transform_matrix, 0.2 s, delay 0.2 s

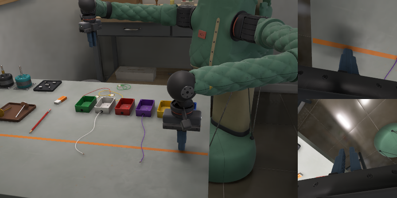R 703 -313 145, 0 0 -100, -98 -18 0, 12. L 852 507 18, -1 0 -100, 64 -77 0, 0. Camera 1378 1035 569, -54 -71 -46, -78 62 -4
right matrix: 0.181 -0.983 0.004 0.703 -0.983 -0.181 0.003 -0.313 -0.002 -0.004 -1.000 0.145; gripper: 0.012
left matrix: 0.768 0.640 -0.010 0.852 0.640 -0.768 -0.005 0.507 -0.011 -0.003 -1.000 0.018; gripper: 0.000

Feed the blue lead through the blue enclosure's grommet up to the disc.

right matrix: 0.182 -0.983 0.004 0.703 -0.983 -0.182 0.003 -0.313 -0.002 -0.005 -1.000 0.145
left matrix: 0.769 0.640 -0.003 0.881 0.640 -0.769 0.000 0.531 -0.003 -0.002 -1.000 0.019
